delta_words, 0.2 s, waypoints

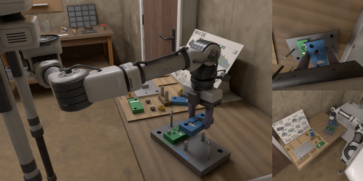R 182 404 600, 1 100 0, 60 0 -80, 50. Base. Camera 519, -2 43 90, 100 5 0

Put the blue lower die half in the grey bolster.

R right 2 down 17 near 14 cw 3 close 10 B500500500
